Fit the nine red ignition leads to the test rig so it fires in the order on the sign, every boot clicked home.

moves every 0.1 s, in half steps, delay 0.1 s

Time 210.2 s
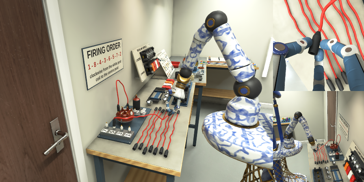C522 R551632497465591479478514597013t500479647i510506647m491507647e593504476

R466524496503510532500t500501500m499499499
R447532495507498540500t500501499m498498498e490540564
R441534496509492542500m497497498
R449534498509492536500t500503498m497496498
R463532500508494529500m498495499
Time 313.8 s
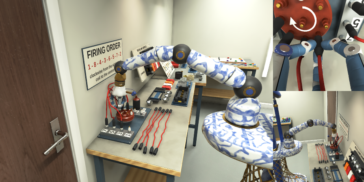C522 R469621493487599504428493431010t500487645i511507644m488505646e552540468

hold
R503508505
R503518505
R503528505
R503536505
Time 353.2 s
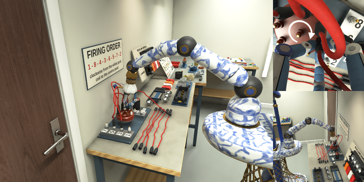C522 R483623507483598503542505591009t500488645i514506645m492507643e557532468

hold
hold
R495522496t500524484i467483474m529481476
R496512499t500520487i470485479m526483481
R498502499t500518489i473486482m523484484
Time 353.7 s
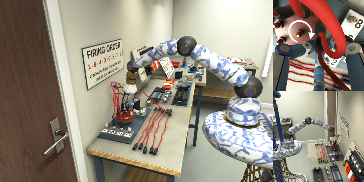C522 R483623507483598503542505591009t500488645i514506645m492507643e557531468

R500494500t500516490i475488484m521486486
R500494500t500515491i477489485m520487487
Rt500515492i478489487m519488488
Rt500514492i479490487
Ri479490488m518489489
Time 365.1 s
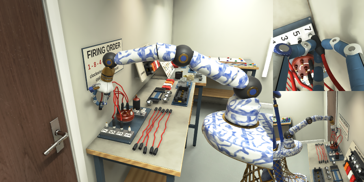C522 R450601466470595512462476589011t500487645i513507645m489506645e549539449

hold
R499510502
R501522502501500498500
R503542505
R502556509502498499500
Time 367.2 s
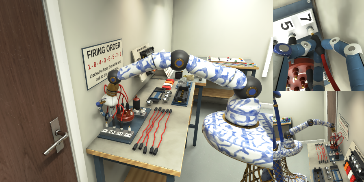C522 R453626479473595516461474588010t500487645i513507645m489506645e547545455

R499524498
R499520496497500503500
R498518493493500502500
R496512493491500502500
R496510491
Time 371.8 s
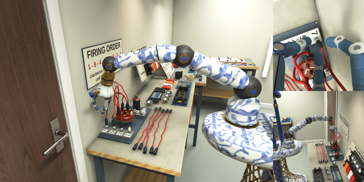C522 R451604459472595511461478589030t500477647i520512647m480511647e549538446

R504486485
hold
R500500500
hold
hold
hold
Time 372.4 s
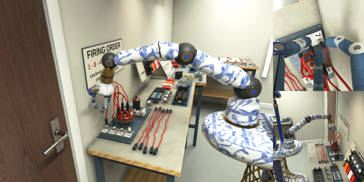C522 R452600454472595511461479589030t500477647i520512647m480511647e550536444

R512498495502498499500
R527496487503494497500
R550494479507486496500
R569496476510480493500
R587500481515472490500
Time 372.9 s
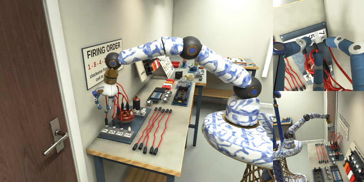C522 R459599451473596512454476586030t500477647i520512647m480511647e554529442

R596506492518464487500
R598512507521458483500
R593518524523454479500
R582522540523452477500
R575524550521450477500
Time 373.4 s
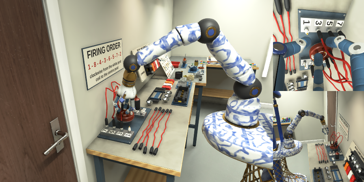C522 R483602452480596522425471559030t500477647i520512647m480511647e569513439

R569524557522450475500
R566524560522452475500
R564526560520452474500
R564526562518452472500
R564526562518454472500
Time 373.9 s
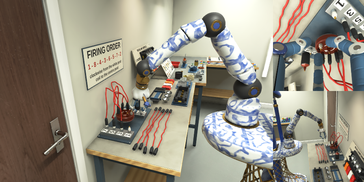C522 R501609467488594532403482515030t500477647i520512647m480511647e576507443

R564524560516454471500e510492522
R564524560517454469500e509494521
R564524562516454467500
R564526560516454467500
R564526560514454466500
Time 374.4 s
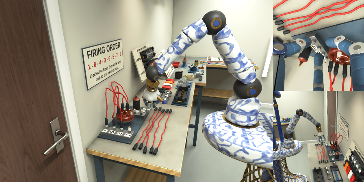C522 R518616483497590543404510473030t500477647i520512647m480511647e578505448

R564524560514456466500
R564524560512458464500
R564524560510458463500
R564526560511458462500
R566526560511458462500
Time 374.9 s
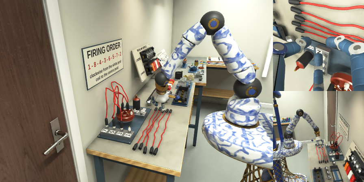C522 R535622499505584554430541442030t500477647i520512647m480511647e578506452

R564526560509460461500
R564526560509462461500
R560530559509464461500
R552534552507468467500
R540534543505476474500
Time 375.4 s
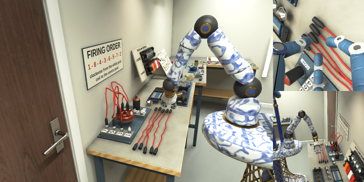C522 R551630515513576563472564429030t500477647i520512647m480511647e574509455

R527530530502486484500
R513524518502494492500
R506514508501498498500
hold
hold
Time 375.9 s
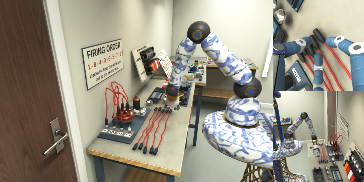C522 R556636521514574566486567428030t500477647i520512647m480511647e568515458

hold
R502508515496500501500
R504520530491498504500
R506528539488498505500
R506528539486500506500
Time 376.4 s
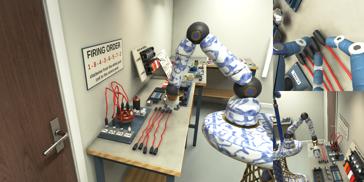C522 R556639525513577563485564425030t500477647i520512647m480511647e568516461

R506526539486500506500
R504526537488498505500
R502522521493498502500
R500516506
R502508499
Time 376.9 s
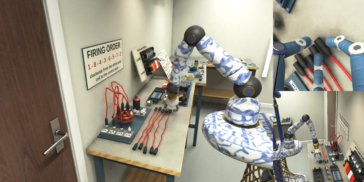C522 R557646532510583556484556419030t500477647i520512647m480511647e567520469

R507502498
R513500498
R520500495
R520498495
R515498498
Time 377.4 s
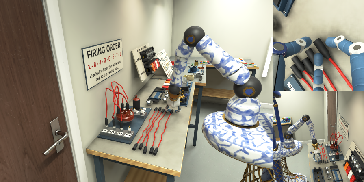C522 R560646532510583556484556419030t500477647i520512647m480511647e567520469

R504500499504500499500
R494502500511500497500
R490508497514500496500
R494512498515500498500
R498516499513500498500
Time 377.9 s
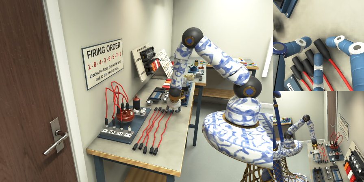C522 R560647531511578561485562423030t500477647i520512647m480511646e565522468

R501518498511500499500
Rm501503501
R502506499502500499500m502504501
hold
R500502500i501501501
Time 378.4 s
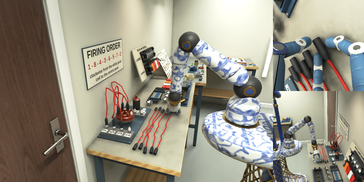C522 R560649531512574566485567428029t500477647i519511646m480510647e561526467

Rt500508500i493496501m507497500
Ri490495501m511496500
Ri491496501m510496500
hold
Rm506500499
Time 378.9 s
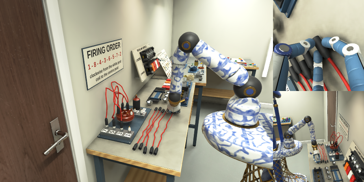C522 R560650531512574566485567428016t500485647i515506649m485507648e560527467

Ri494501498
hold
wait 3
R499494504
R498484506
R495462509
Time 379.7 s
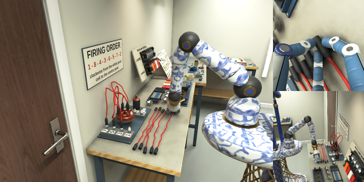C522 R560649532512574566485567428016t500485647i515507649m485508649e561526467

R492442512500498500500
R488420520500494500500
R485406523498490499500
R481400522500486500500
R477404516500484500500
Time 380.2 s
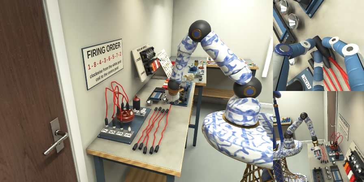C522 R557630536508574566489567426016t500485647i515507649m485508649e571514464

R465426500500482500500
R449450481500482500500
R432478456502482501500
R419500440502482501500
R414512430502482501500
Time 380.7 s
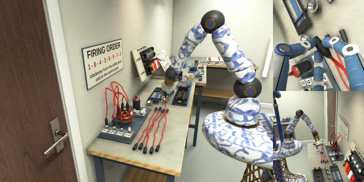C522 R544617531497574567501567426016t500485647i515508649m485508649e582505459

R414514430502482501500
R414516428502482499500
R413516427504482501500
R416518430504482501500
R419520440502484501500
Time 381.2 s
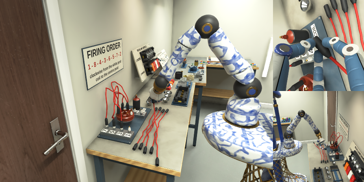C522 R521620512487572568512569429016t500485647i515508649m485508649e574509452

R430524459502486501500
R446528478502488501500
R467526499
R483520510
R493510509
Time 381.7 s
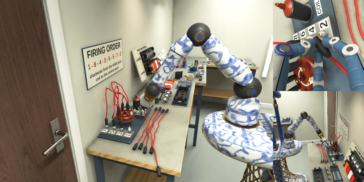C522 R507627506481571568519571432016t500485647i515508649m485508649e565517449

R499504504
hold
R500500500500498500500
R500498500
hold
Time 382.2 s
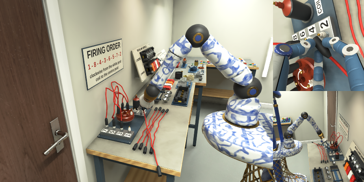C522 R506628506480571568519571432016t500485647i515508649m485508649e563518449

hold
hold
R495504517
R490508535502502501500
R489510547
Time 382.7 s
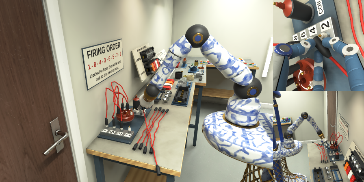C522 R506628508480571568519571432016t500485647i515508649m485508649e563518450

R489512545503500503500
R495516532511500505500
R498520514519500505500
R501520498527500508500
R502518494531500509500
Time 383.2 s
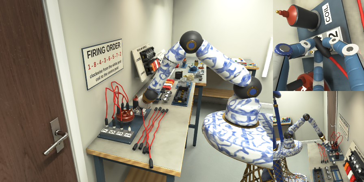C522 R504632516479563574516577439016t500485647i515507649m485508649e558524450

R502518494529500508500
R501516496525498507500
R501510496515498504500
Rt500501499
Rt500503498i496499499m504499499
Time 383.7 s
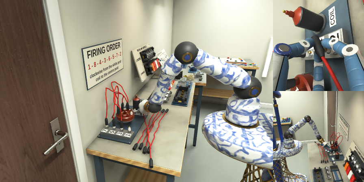C522 R504635516475546585512589455015t500483648i513508648m487508648e551534442

Rt500505497m505498499
Rt500506496m505497499
Rt500508496
Rt500509496i497498498
hold
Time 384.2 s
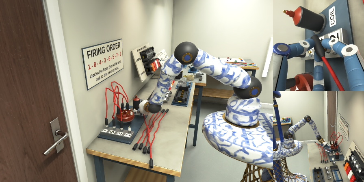C522 R504635515475546585512589455014t500484646i513508649m488507649e551535442

Rt500507497i485491492m516491491
Rt500518490i471483479m529483478
Rt500528482i461478465m539477463
Rt500529481i462479465m539478463
R500496500t500529481m538478464
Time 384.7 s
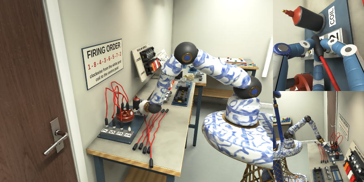C522 R504635515475546585512589455010t500485646i511506647m490506647e551535442

R499490502
R501482502498502501500
R501468502494506507500
R499456504486510513500
R497450510477516521500
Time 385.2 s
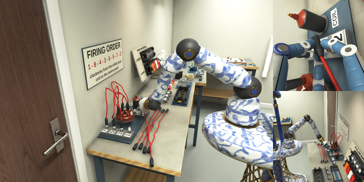C522 R504630516476548584508588452010t500485645i511506647m490506647e553531442

R496452515471520527500
R494460521468524532500
R494468527465528534500
R494472529463530535500
R492476529462530533500
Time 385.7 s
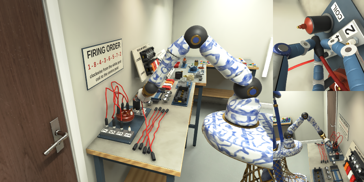C522 R503620521477563574475569433010t500485645i511506647m490506647e562519450

R489478532462532531500
R486482534463532529500
R484484533463534527500
R482484532464536525500
R482486532462538524500
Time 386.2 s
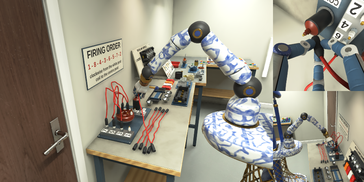C522 R500615528478579557440535428010t500485645i511506647m490506647e570515464

R482490534462538524500
R478494533463538521500
R475496530463540519500
R473500530462542516500
R470504531463542514500
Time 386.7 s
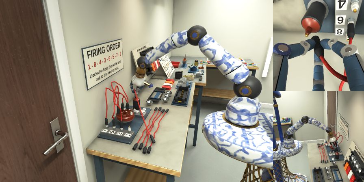C522 R494613536478590537414500449010t500485645i511506647m490506647e573520480

R466510532463542512500t500528481m537477465
R458516530466542511500t500528482i462479465m538478464
R451526526468538510500
R448534521473532507500
R451538513482524505500
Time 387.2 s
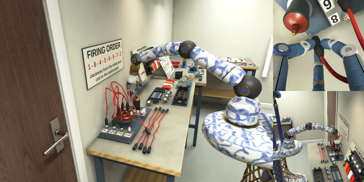C522 R484618543479597515403481486010t500485645i511506647m490506647e567539492

R459534505489516503500
R473524499
R484514498499502502500
hold
R498500499
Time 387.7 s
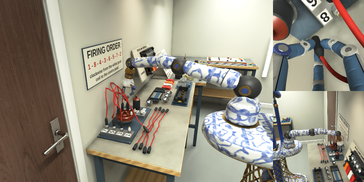C522 R477625544479597510402479498010t500485645i511506647m490506647e558562493

hold
hold
R497500489
R493502475501500502500
R486500461501496502500
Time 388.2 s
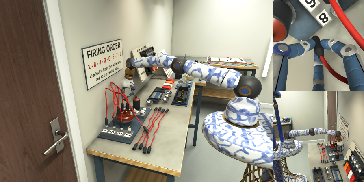C522 R476625542478597510402478497010t500485645i511506647m490506647e558561493

R485500452501492502500
R481500451501486502500
R481498457501480502500
R485496467501482502500
R488498476501486502500
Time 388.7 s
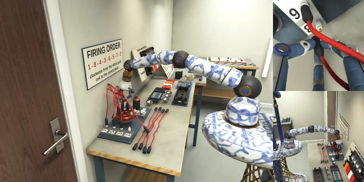C522 R471625531475596509404476486010t500485645i511506647m490506647e558552490

hold
R497496495
hold
hold
R502506501490500506500
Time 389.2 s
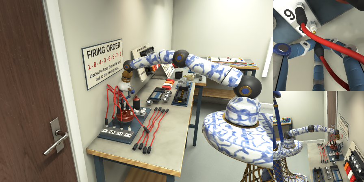C522 R470625529473596508405475481010t500485645i511506647m490506647e559550489

R503514503484500512500
R505520504484500512500
R504522501490500507500
R502522501498500499500
R502520501505500495500
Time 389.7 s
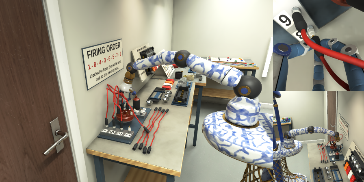C522 R470629529467594499407467484010t500485645i511506647m490506647e562552494

R501516498511500491500
R501512498514500487500
R501510498511500491500
R502508499
hold
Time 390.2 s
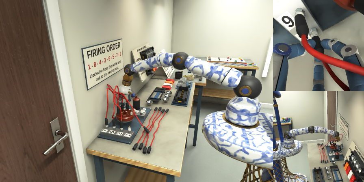C522 R470632529473596506405475482010t500486645i511506647m490506647e558554490

hold
R504518501
R504528501
R503536503
R503542503
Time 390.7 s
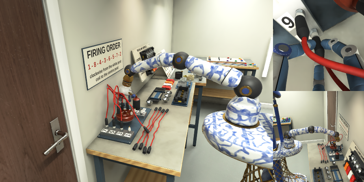C522 R471633529472596507405474481009t500486645i511507647m490507647e558553490

R504540501499500496500
R504532501
hold
hold
R502522501t500522486i467479472m534479470
R500512500t500519489i470481476m531481475
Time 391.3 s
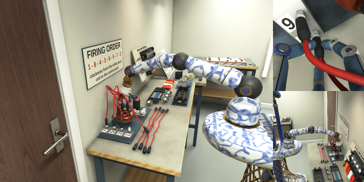C522 R471634529472596507405474482009t500487645i510508647m490507647e558555491

R500500500t500517490i473483479m529482478
R499492502t500516491i474484481m527484480
R499492502t500516492i475485483m526485482
Rt500516492i476487484m525486483
Rt500516492i477487484m524487483
